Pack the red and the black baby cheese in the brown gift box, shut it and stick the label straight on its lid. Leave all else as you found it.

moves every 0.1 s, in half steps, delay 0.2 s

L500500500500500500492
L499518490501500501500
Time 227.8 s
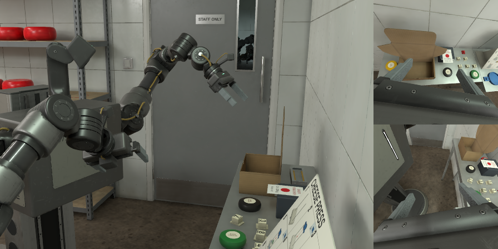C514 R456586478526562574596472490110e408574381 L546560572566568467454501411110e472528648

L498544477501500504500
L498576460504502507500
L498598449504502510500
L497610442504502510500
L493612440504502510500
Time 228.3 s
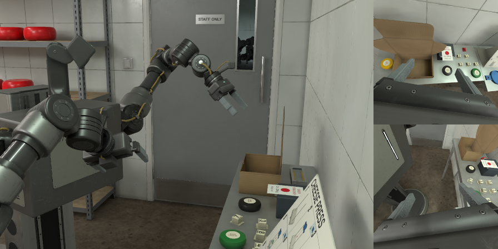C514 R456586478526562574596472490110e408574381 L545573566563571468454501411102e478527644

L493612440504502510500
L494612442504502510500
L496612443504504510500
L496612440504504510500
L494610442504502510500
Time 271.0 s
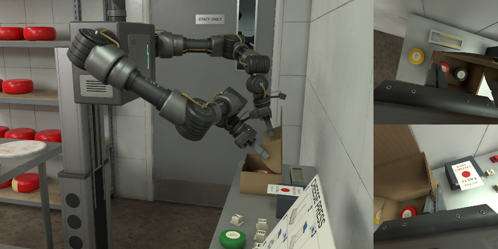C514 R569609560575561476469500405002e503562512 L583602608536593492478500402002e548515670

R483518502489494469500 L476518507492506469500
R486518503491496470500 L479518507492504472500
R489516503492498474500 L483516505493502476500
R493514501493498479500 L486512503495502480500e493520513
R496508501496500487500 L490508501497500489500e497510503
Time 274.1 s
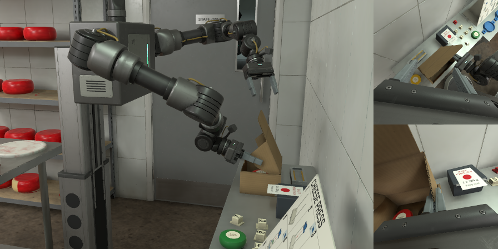C514 R565614561591533476474500403002e509553516 L575558599518582446404503473088e540498692

L528536465501540501500
L528538465503540503500
L528540465504540502500
L525536468504538502500
L520532472503532500500
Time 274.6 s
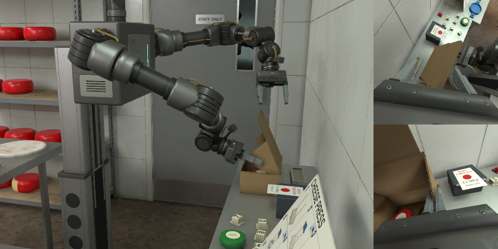C514 R565614561591533475474500403002e509553516 L581567591497584446400501507088e546501676

L513518482503520500500
hold
hold
hold
hold
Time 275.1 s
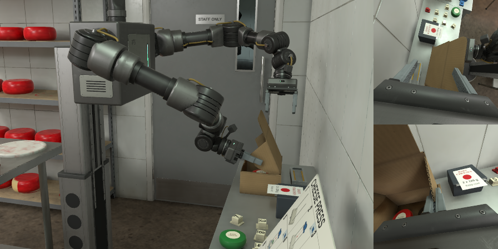C514 R565614561591533476474500403002e509553516 L585572586486585449403500526088e548501664

L500510500
L499520499
L490524501
L482520504
L470518509
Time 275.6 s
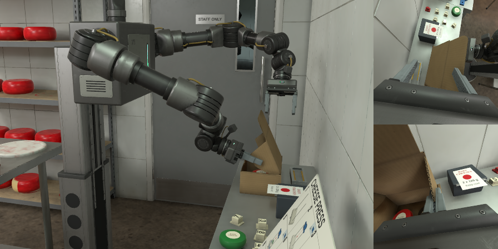C514 R565614561591533476474500403002e509553516 L585575586487585449403500525088e548503665

L463524511
L462532512
L463542511e497520528
L470552509500502500500
L476560507
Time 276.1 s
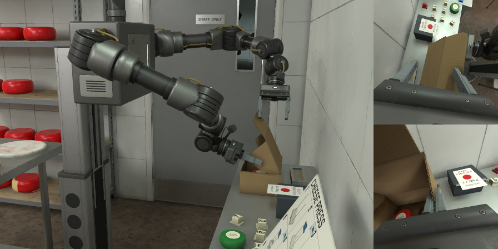C514 R565614561591532476474500403002e509553516 L577580588487585449403500525087e547506672

L481560507
L481558507500500500492
L487552504
L494544503500500500484
L504534499
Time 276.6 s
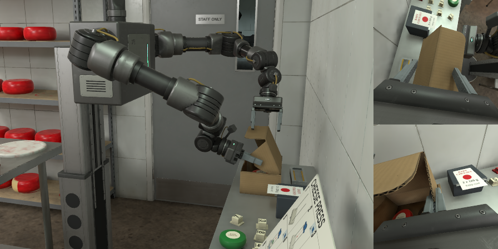C514 R565614561591533476474500403002e509552516 L572593590486585449403499526080e547514674

L507528499500500497489
L506520497
R500500500500500500514 L503516500
R500500500500500500500 L501512499501500501500
hold
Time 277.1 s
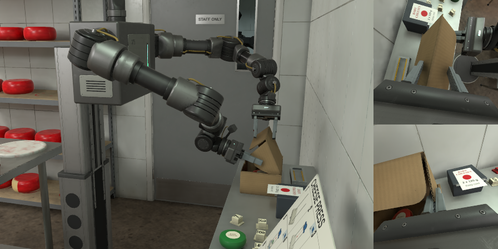C514 R565614561591533475474500403002e509553516 L572599590487585448403500526060e547517673

hold
R496500501 L500506500
R480494505
R459486509
R443480507501500504500
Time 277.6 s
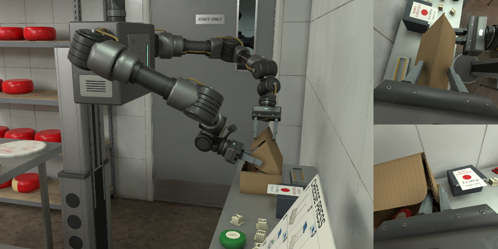C514 R564613561591533475474500403016e508554515 L573600589486585449403500526060e547518673

R438476499503500509500
R447478476505500517500 L496510501500500494500
R458480457507500524500 L489516503497500489500
R470484448507500527500 L483524505496500482500
R478486457505500523500 L479528507496500479500
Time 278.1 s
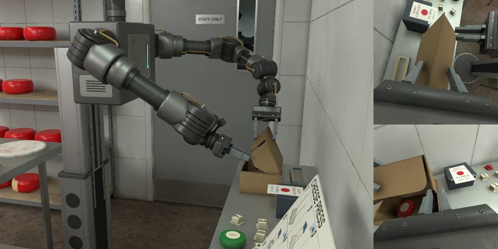C514 R552609560588541476474500403016e497568502 L572601589488585448403502526060e547518674

R488492473504500513500 L477532508493500476500
R496496490 L477536508492500474500
L481536507493500476500
L486536505495500477500
L489534503496500482500
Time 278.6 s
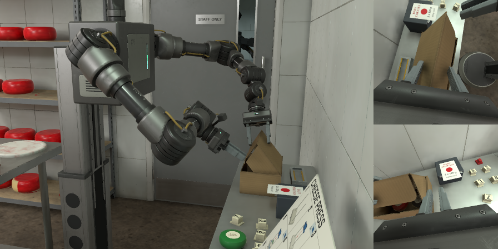C514 R548606552582553478474500403016e488575494 L567607591505582444406523525061e543525684

L491532503497500486500
L493528501499500490500
L496524501499500493500
L499520501499500496500
L499518501500500500506
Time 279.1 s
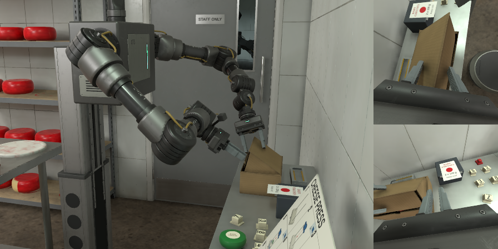C514 R548606553582553478474500403016e488575494 L564613592516579441410536524060e541531688

L496512501505500514500
L491508503509500530513
L489506503511500537500
L484508504511500537500
L484514504511500537500
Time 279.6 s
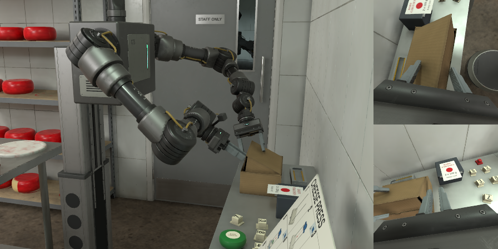C514 R548606553582553478474500403016e488575494 L563615592508582443407526525074e542530685

L487516504511500537500
L493516501509500533500
L496518501508500528500
L497518500508500523500
L499518501505500517500
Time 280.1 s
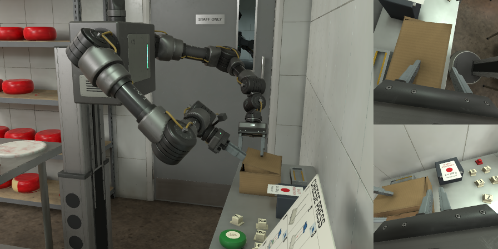C514 R548606553582553478474500403016e488575494 L560618593484585449403497526074e545530676

L500516500504500513500
L500514500503500511500
hold
hold
hold
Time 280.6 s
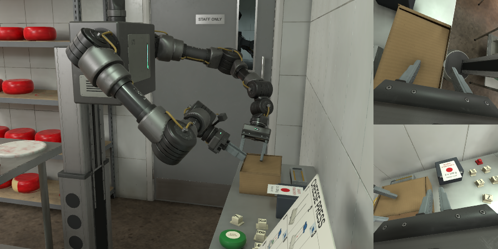C514 R548606553582553478474500403016e488575494 L560621593473583452405484525073e546531670

hold
hold
hold
R503502500
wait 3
R500480483513502499514 L500484500
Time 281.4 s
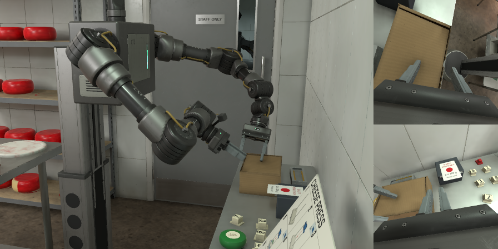C514 R548606553582553478474500403016e488575494 L560621593473583452405484525073e546531670

R501460466524502496500 L501460501500500500500
R500444448534504495500 L507438516e501452527
R497440445538504494500 L511438534
R496438443540504492500 L514458558
R498442446540504492500e448490423 L515484574
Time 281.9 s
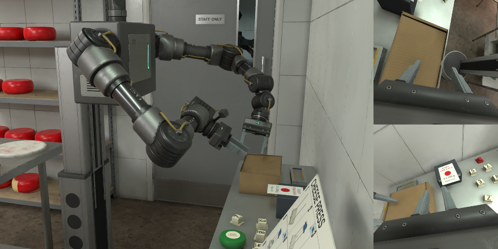C514 R548597544583554487472520406030e482574482 L562611596474583452404484525074e546524675

R504448449538504494500e448484425 L517500570
R504458458540504495500e465460420 L514502553
R502468470534502495500e492412414 L508500526
R501480472527502496500e499398415
R501488472521502496500e489424436
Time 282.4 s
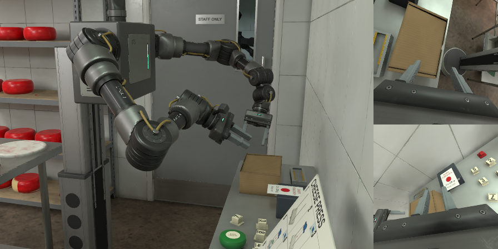C514 R548586533586552501471550419030e472565463 L565609610473583452405484525074e544521684

R502492473526502495500e471462456 L500500500
R505496476531502495500e454496467
R506502475538504494500e444512473
R509512475540504492500
R509526480540504492500
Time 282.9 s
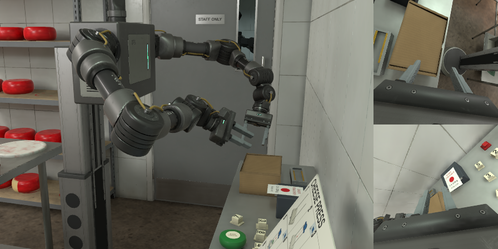C514 R549584527588547511471569434030e465556452 L565609610473583452405484525074e544521684

R510536485540504492500
R511548492541504494500
R511560495538504494500
R513572502538504494500
R514582506540504492500
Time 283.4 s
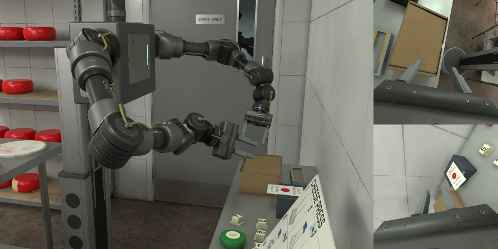C514 R551594524590536522474589462030e454564452 L565609610473583452405484525074e544521684

R514590509541506494500
R514592509540506495500e489556546
R514588509537504495500e496552548
R513576507533502494500e498546547
R506556506524502496500e498536538
